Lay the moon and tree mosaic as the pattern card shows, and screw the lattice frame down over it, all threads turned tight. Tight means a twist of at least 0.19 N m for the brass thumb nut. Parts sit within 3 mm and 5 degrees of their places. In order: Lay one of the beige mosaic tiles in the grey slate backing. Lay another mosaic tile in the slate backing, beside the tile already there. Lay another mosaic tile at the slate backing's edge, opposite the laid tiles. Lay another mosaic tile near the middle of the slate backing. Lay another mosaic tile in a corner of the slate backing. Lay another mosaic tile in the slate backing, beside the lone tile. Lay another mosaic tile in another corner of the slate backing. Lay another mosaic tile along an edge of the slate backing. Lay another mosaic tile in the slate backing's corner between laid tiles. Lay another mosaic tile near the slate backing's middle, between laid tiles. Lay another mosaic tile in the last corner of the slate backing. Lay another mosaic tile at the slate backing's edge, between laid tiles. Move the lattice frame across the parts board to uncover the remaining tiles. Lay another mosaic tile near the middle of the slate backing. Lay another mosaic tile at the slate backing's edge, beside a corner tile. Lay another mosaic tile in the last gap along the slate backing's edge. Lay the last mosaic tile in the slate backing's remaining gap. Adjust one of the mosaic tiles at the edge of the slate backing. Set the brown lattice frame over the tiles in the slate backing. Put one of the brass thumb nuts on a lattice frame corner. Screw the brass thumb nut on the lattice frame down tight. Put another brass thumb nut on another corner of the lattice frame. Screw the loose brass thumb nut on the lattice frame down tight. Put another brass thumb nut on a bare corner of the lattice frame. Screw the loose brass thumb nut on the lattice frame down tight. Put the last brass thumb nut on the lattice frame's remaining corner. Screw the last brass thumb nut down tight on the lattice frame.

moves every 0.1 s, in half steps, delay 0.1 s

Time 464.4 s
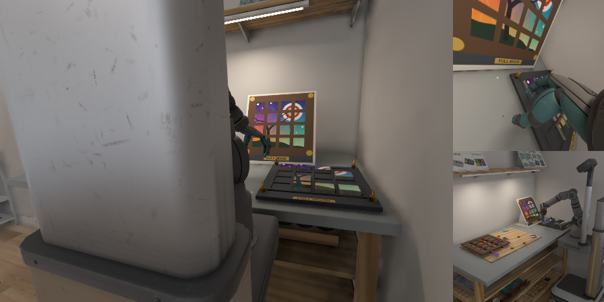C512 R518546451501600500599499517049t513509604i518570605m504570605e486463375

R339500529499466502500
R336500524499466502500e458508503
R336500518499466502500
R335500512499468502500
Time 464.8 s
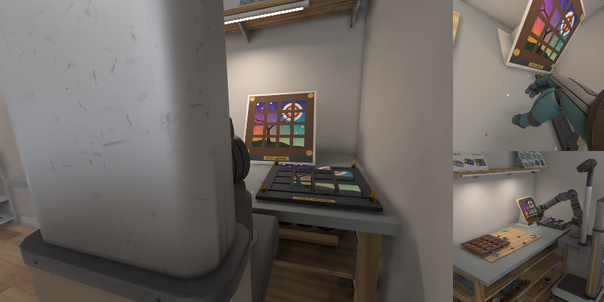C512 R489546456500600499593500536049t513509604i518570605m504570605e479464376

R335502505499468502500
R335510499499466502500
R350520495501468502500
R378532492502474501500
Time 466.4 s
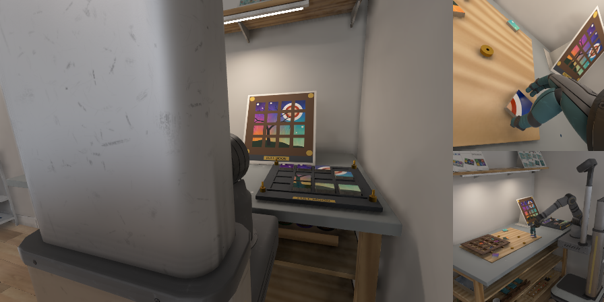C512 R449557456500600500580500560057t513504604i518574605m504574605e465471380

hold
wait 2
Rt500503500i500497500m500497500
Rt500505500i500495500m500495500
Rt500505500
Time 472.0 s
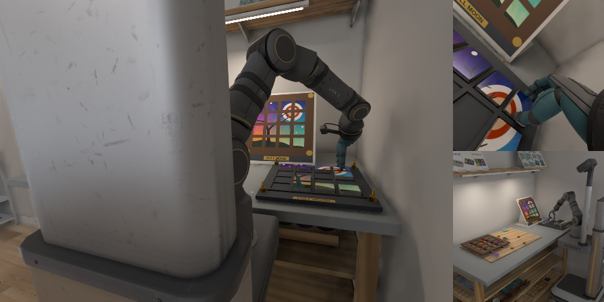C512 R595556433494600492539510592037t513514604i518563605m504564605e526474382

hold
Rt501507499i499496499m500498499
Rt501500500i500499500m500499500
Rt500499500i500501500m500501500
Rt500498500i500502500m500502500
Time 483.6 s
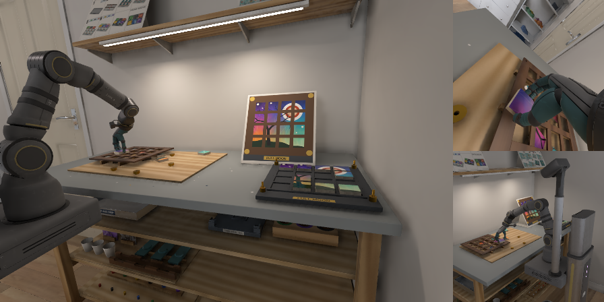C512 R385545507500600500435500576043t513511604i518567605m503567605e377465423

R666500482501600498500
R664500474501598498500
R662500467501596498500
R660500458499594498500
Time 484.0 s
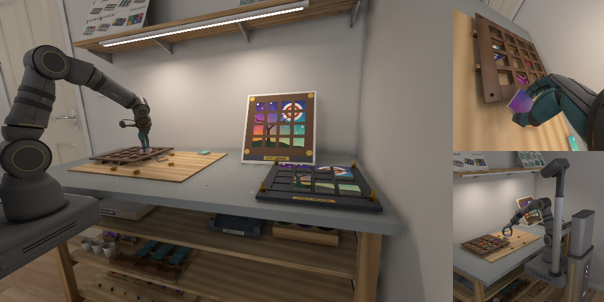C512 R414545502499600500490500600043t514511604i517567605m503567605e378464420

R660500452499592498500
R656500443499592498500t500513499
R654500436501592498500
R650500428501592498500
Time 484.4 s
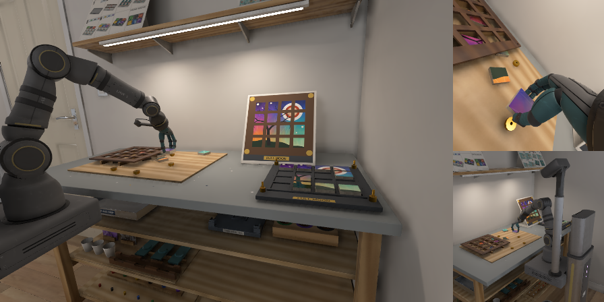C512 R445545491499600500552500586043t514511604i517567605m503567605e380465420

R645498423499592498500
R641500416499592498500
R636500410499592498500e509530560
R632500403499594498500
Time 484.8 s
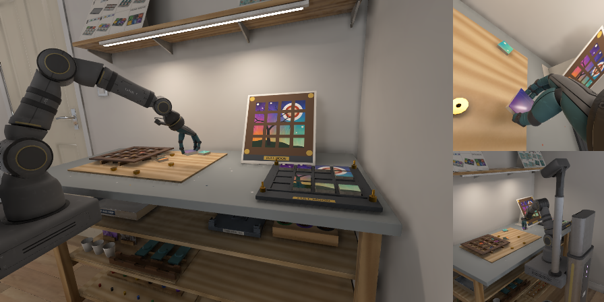C512 R466545477499600501586501550043t514511605i517567605m503567605e382468426

R627498395496596499500
R621498388496598499500
R613498387497596497500t499513498i500492499
R593500401497584497500
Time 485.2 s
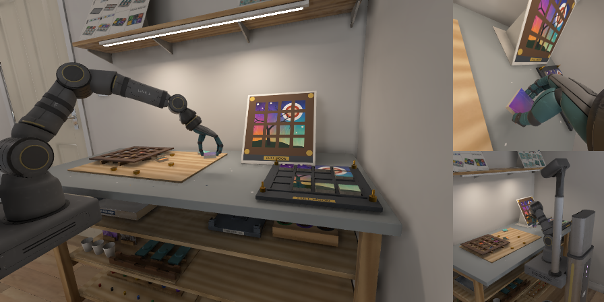C512 R488545457499600501600501494043t513511605i517567605m503567605e388478438

R568500423497566497500
R537500454498540499500
R516500479
hold
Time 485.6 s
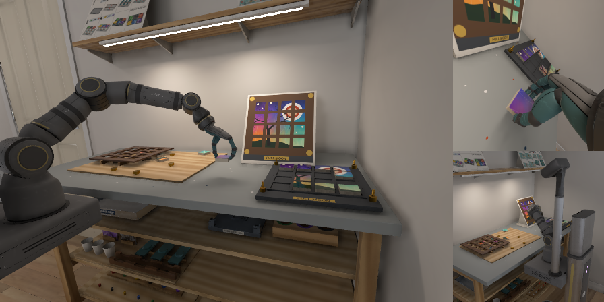C512 R497545447499600500593501464043t512511604i517567605m503567605e395486442

hold
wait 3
R498500501
hold
hold
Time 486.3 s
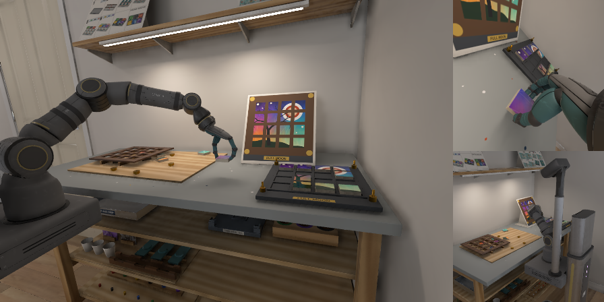C512 R496545447500600500593500464043t512511604i517567605m503567605e395486442

hold
hold
B501494500
B502483500
Rt501513498 B503469500
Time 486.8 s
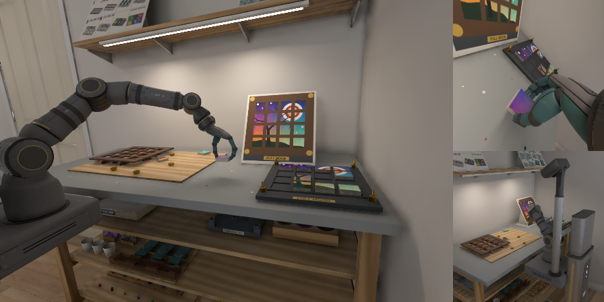C512 R499545446500600500593500464043t512511604i517567605m503567605e397486441

B504458500
B505448500
B506441500
B507435501
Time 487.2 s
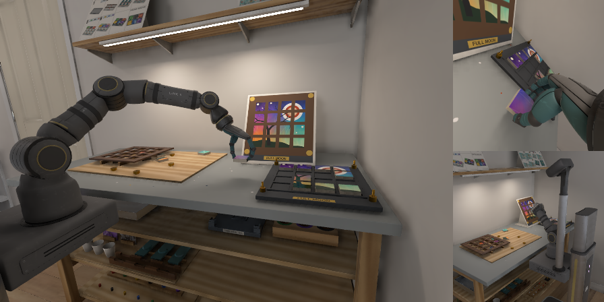C512 R518545441500600500593500464043t512511604i517567605m503567605e417486436

B507433501
B507433500
B507436500
B506441500
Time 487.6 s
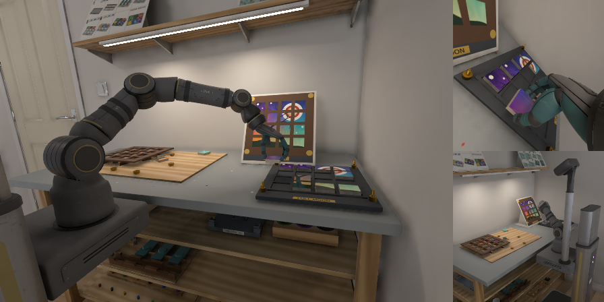C512 R548545433499600500593500464043t512511604i517567605m503567605e443486428

B505449500
B504459500
B503471500
B502484500
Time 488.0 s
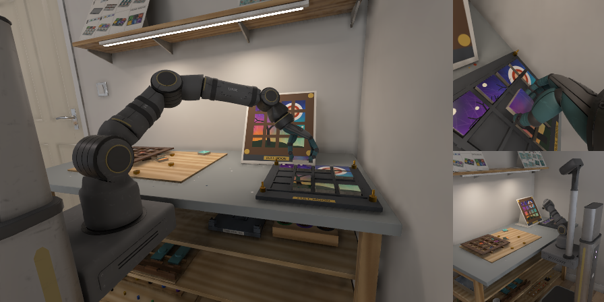C512 R563545428499600500593501464043t512511604i517567605m503567605e460486424

hold
hold
Rt502513499
hold
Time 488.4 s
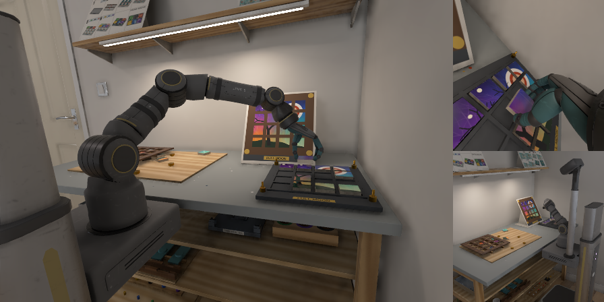C512 R563545428500600500593500464043t513511604i517567605m503567605e461486423

hold
hold
R495518503
R492538506
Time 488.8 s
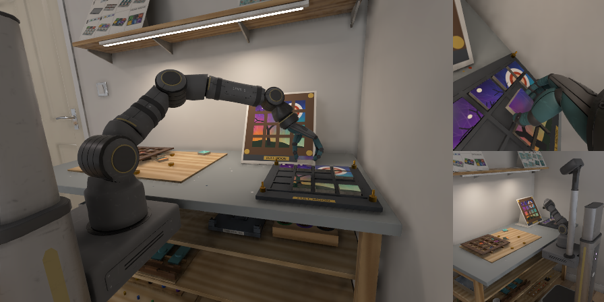C512 R563545428500600500593500464043t514511605i517567605m503567605e461486423

R492552506
R497552503501500498500
R500544500
R500534500
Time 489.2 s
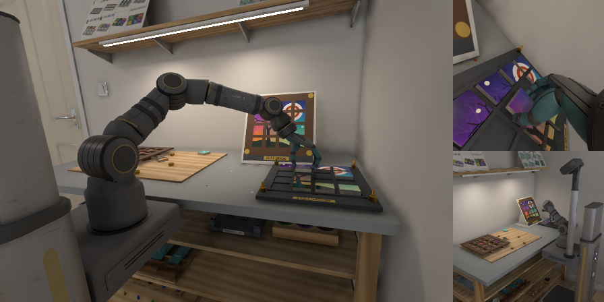C512 R562555429500600500593500464043t514511605i517567605m503567605e461488425

R500520500
hold
R500500500t500513498
hold
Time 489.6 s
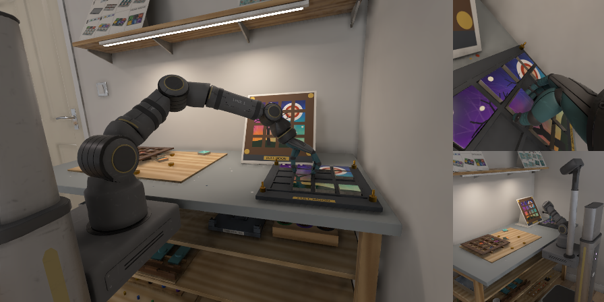C512 R562557429500600500593500464045t513509605i518567605m503567605e462489426

hold
Rt500507500i500496500m500498500
Rt500500501i500499500m500499500
Rt500499500i500501500m500501500
Rt500499500i500502500m500502500
Rt500498500i500502500m500503500
Rt500499500i500502500
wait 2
R500498500m500501500
R500496500
R500482500
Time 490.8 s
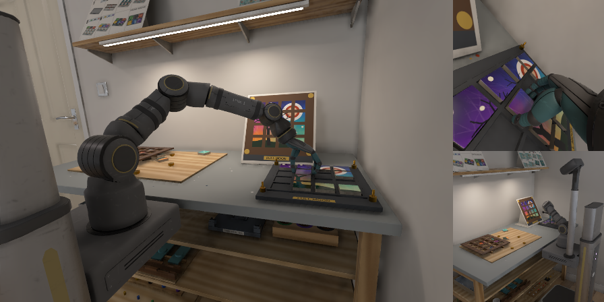C512 R562557429500600500593500464050t513508605i518570605m503570605e461489426

R500460500
R487444509500492500500
R463442523500480500500t499500500
R428456543499462502500
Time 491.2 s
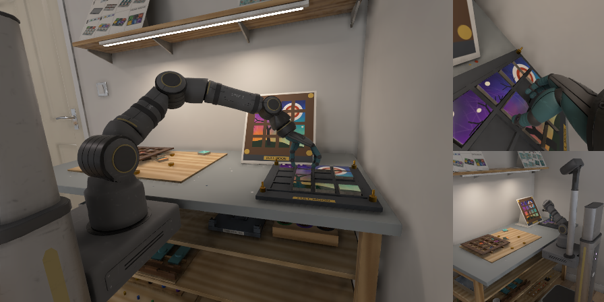C512 R560549431501600500595500468050t513508605i518570605m503571605e458484424

R397476559499446502500
R377492573499436502500
R367498578500432500500t500501500
R365500580500430500500
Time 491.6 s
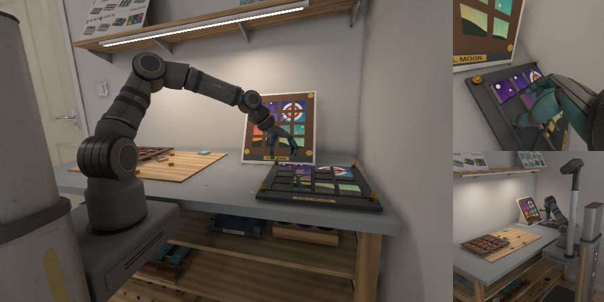C512 R540546442500600500600500503050t513508605i518570605m503571605e444472416

R365500580499430502500
R367500580499428502500
R367500580499428502500
R367500580499428502500
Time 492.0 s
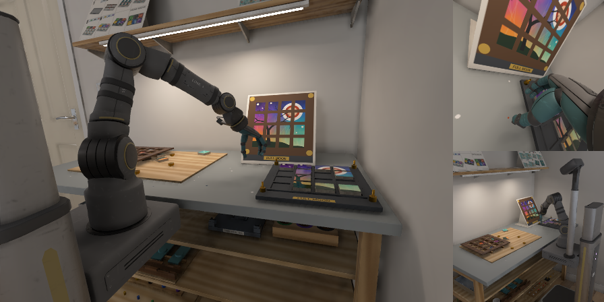C512 R517546457501600500589500545049t513508605i518570605m503571605e437464403

R367498580499430502500
R365498580499430502500
R365498580500430500500
R365498580502430501500
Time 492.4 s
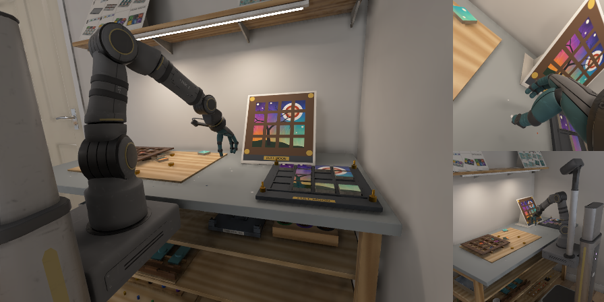C512 R493546471501600499562500578049t513508605i518570605m503571605e435461396

R367500580501430502500
R367500580499428502500
R367500580499428502500
R367498580499428502500
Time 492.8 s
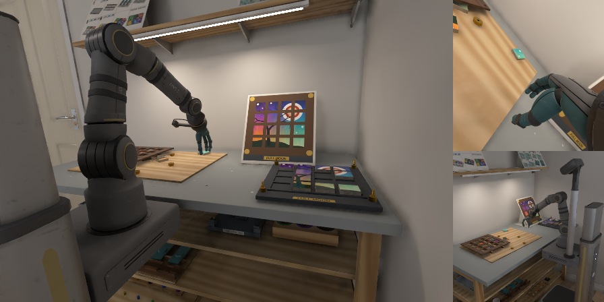C512 R470546485501600499524500597049t513508605i518570605m503571605e434462398

R366498582501430502500
R366498582501430502500
R364500582501430502500e491524564
R367504580501428502500
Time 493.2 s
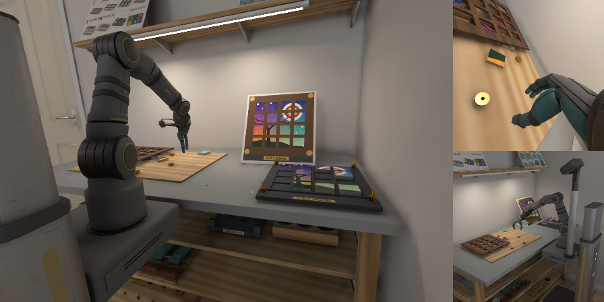C512 R447546499501600500482501598049t513508605i518570605m503571605e434465407

R364512582499428502500
R378522575499436502500
R401532560499448502500
R433532540501464502500
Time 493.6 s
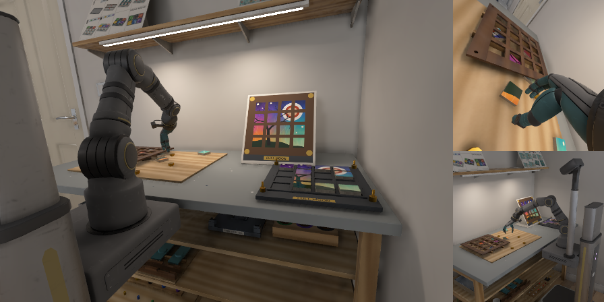C512 R423550513501600499442501582049t513508605i518570605m503571605e432472420

R465522522
hold
hold
hold
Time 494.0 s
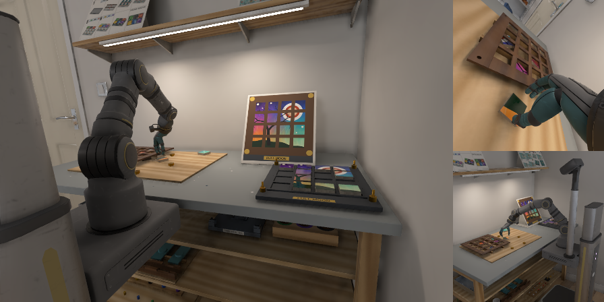C512 R420552515501600500438500579049t513508605i518570605m503571605e432475424

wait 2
R504498499
hold
R504498499
hold
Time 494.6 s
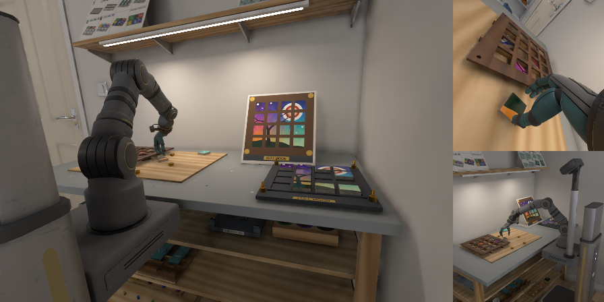C512 R421552515500600500438500579049t513508605i518570605m503571605e432475424

hold
R503512497t500496500i500505500m500504500
R504526493499498502500
R504536493
R503536495i500501500
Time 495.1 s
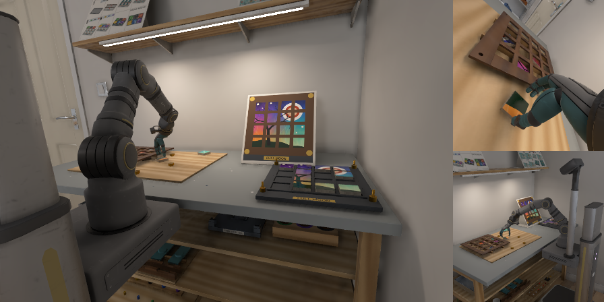C512 R421555514500600500438500578056t513505605i518574605m503574605e433476425

R502524499
R502512501
hold
hold
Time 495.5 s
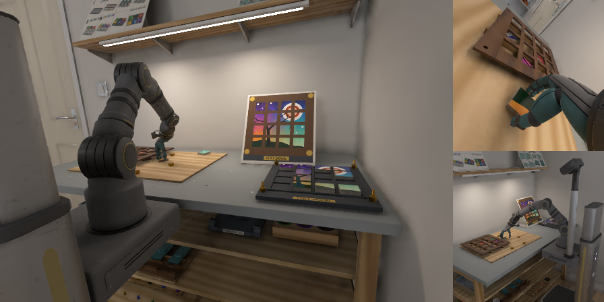C512 R421559514500600500438500578057t513505605i518575605m503574605e434477426

hold
Rt500504500i500495500m500495500
hold
Ri500495500m500495500
Rt500503500i500495500m500495500
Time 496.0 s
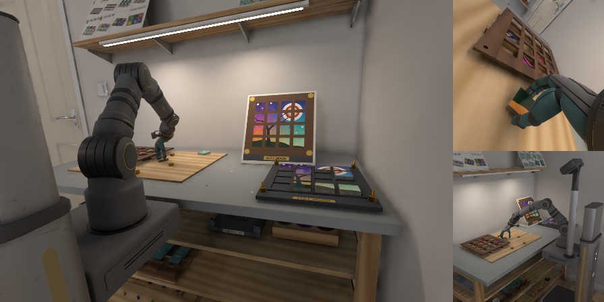C512 R421559514500600500438500578049t513508605i518570605m503570605e434477426

Rt500503500i500495500m500495500
Rt500503500i500495500m500495500
Rt500501500i500499500m501500500
Rt500506500i500497500m500499500
Rt500512499i500495499m500498499
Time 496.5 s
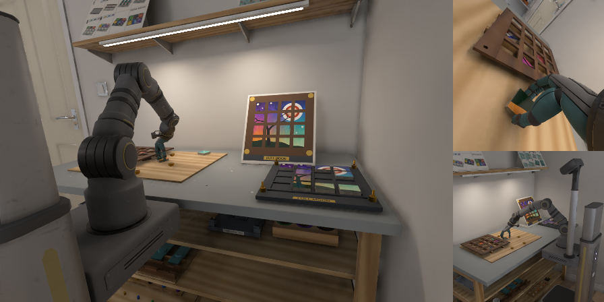C512 R421559514500600500438500578046t513508605i518567606m504567605e434477426

Rt501513498i500493499m500496499
R501486498t501513498i500491499m500495499
R501464498m500494499
R518440496501512498500
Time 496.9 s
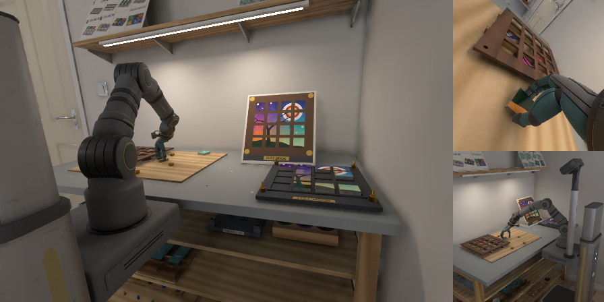C512 R421558514500600500438500578043t513510604i518566605m503567605e434476425

R547424496501534498500
R586432488500562500500
R624454477500588500500
R648480467500602500500
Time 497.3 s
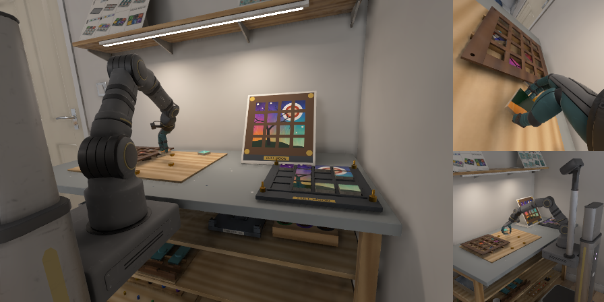C512 R430546513500600500458500591043t513510604i518566605m503566605e432470417

R656494457500608500500
R655498448500608500500
R651500439500606500500e463492482
R647500430501604498500e456500494
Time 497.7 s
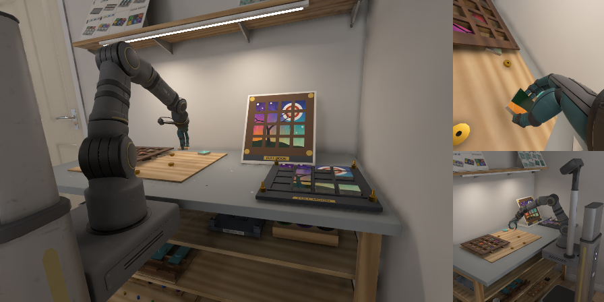C512 R457545505499600500521500598043t513510604i518566605m503566605e428466411

R645500423501602498500e450508507
R641498414501600498500
R637498406499600498500
R631498398499602498500
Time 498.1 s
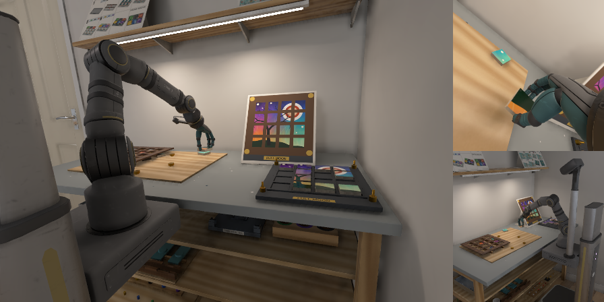C512 R482545490499600501574500567043t513510604i518566605m503566605e421468413

R624498392499602498500
R617498387499604498500
R611498381498604499500
R604500375498608499500
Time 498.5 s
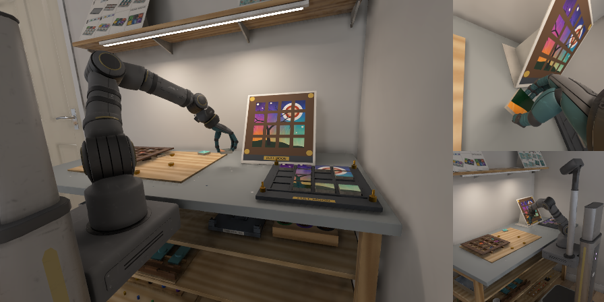C512 R503545471499600501599500512043t513510604i518566605m503566605e417475422

R599500369498610499500
R591500363496614499500
R585500359498616499500
R576502355498622499500
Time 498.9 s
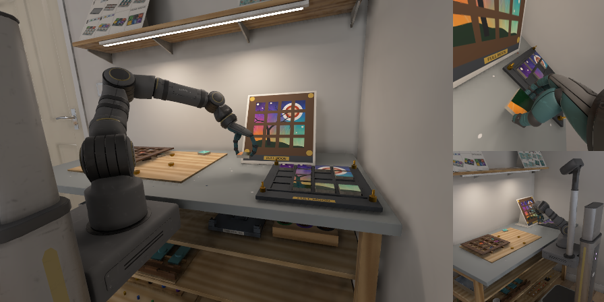C512 R520545448500600501585501447043t513510604i518566605m503566605e426485433

R570502353498626499500
R562506355498630501500e638566518
R556516360499634502500
R545526378500622500500
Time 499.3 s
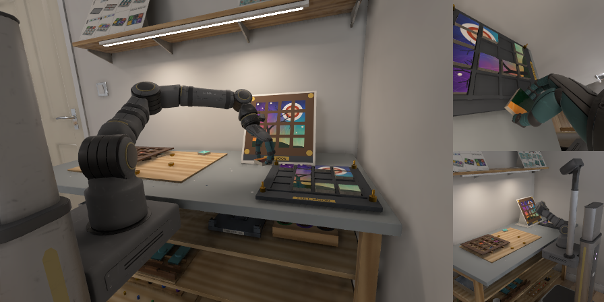C512 R532545422500600501523500403043t513510604i518566605m503566605e448496437

R534532404500600500500
R521528437500568500500
R510516470500536500500
R503506490
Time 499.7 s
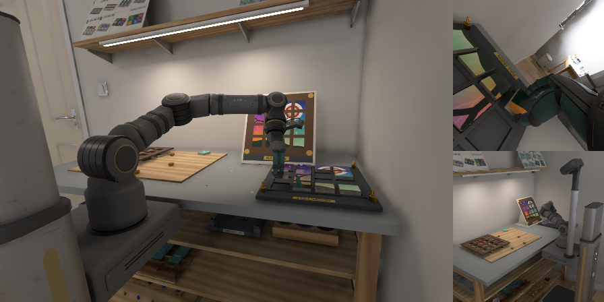C512 R537550406500600500466500406043t513510604i518566605m503566605e465502431

hold
hold
hold
hold
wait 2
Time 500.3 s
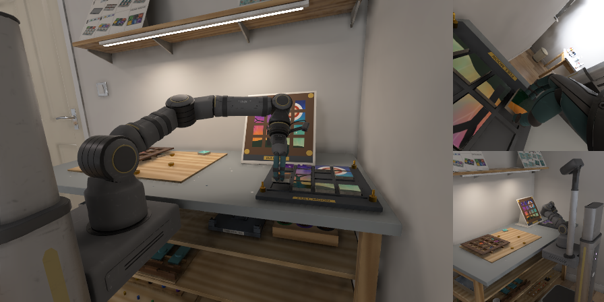C512 R537551406500600500464500407043t513510604i518566605m503566605e465502431

hold
R498514501499500502500
R495528505
R495536505
R497530503500498500500
R498518499
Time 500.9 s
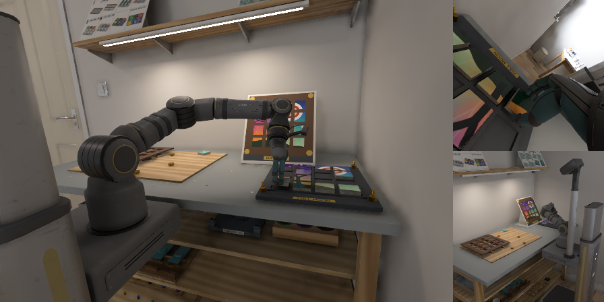C512 R536556406500600500464500407043t513510604i518566605m503566605e465504432

hold
hold
hold
Rt501510499i499494499m500496499
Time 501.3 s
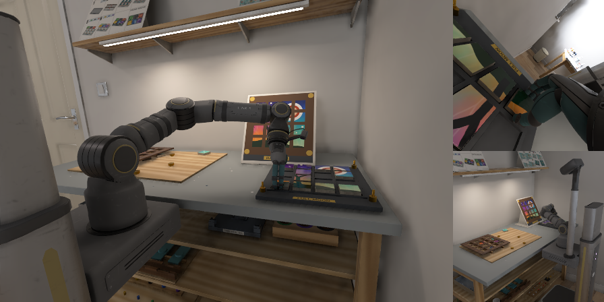C512 R536557406500600500465500406043t513510604i518566605m503566605e465504433

Rt500503500i500498500m500499500
Rt500499500i500501500m500501500
Rt500499500i500501500
Rt500499500i500502500m500502500
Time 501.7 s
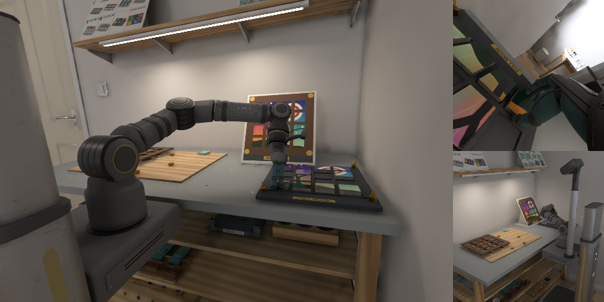C512 R536557406500600500465500406046t513508604i518567605m503567605e465504433

Rt500498500i500502500m500502500
Rm500502500
Rt500499500i500502500m500502500
Rt500501500
R500496500
R500490500
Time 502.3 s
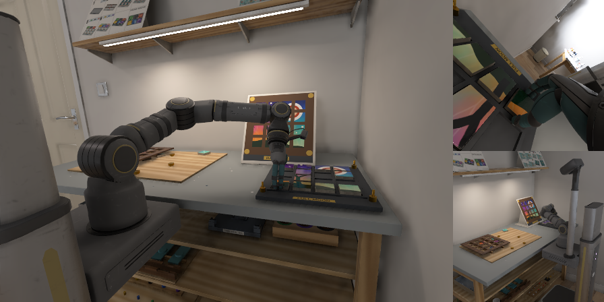C512 R536557406500600500465500406050t513507604i518570605m503570605e465504433

R500472500t500501500
R498452506500498500500
R492444531500488500500
R482448566500474500500
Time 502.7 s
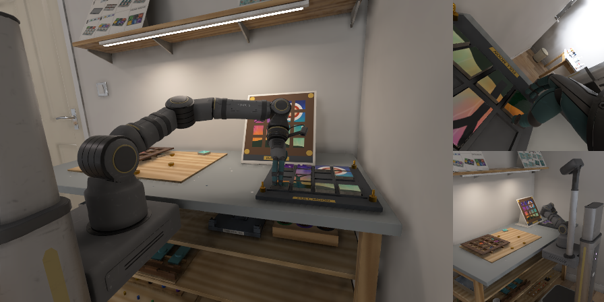C512 R536551407500600500465500406050t513508604i518570605m503570605e464502432

R470466606500454500500e436486530
R459482636500440500500e417494538
R450496654500430500500
R447500660500426500500
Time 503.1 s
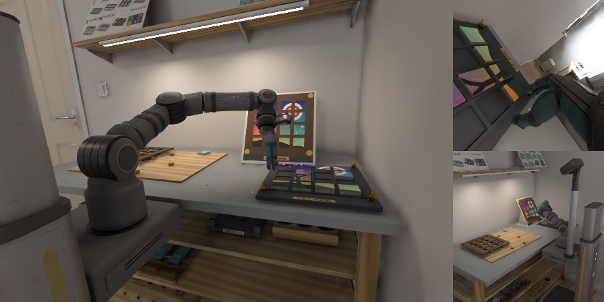C512 R531546425500600500493500400050t513508604i518570605m503570605e451500438

R445500657500422500500
R445500657499418502500
R443500657499416502500
R442500656502412501500
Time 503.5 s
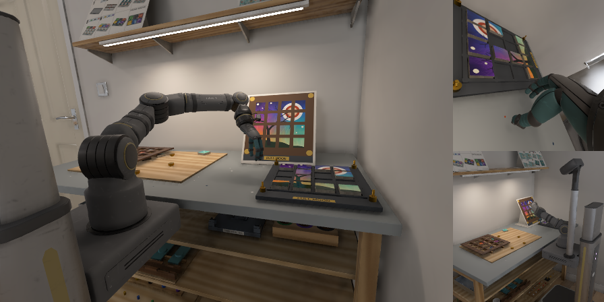C512 R522546454500600499540500408050t513508604i518570605m503570605e438499441

R438500655502410501500
R434500652502406501500
R429498651502404501500
R425498648502402501500
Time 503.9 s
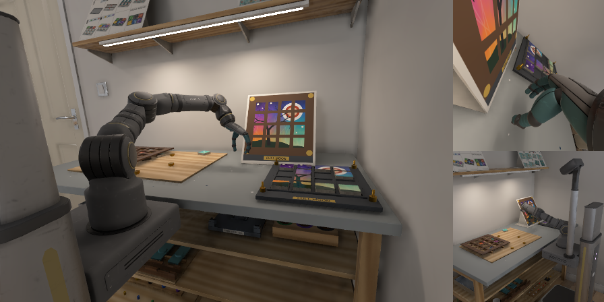C512 R511546481500600499583500444050t513508604i518570605m503570605e429498441

R419498646502402501500e468496496
R415500641502402501500e476498498
R407500637502400501500
R403500631502398501500
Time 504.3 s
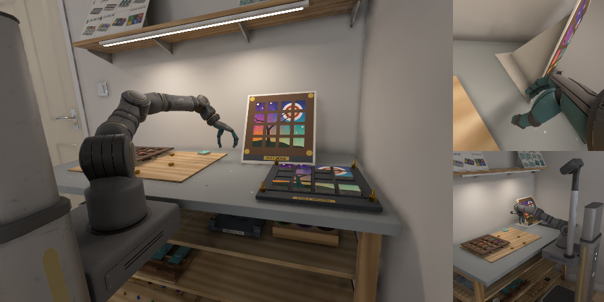C512 R496546507500600499600500500050t513508604i518570605m503570605e424497441

R394506627502398501500
R392514618502400501500
R404526596503414503500
R425532571503434503500
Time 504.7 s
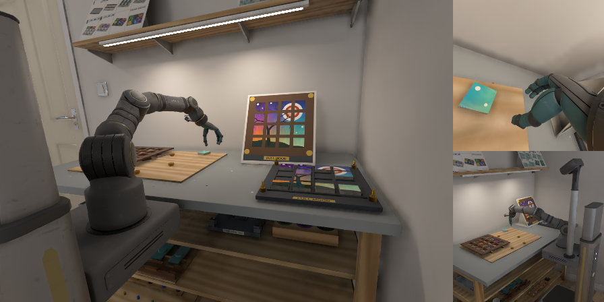C512 R478548529500600499581500558050t513508604i518570605m503570605e426498441

R456526540501462502500
hold
R499504504502496501500
hold
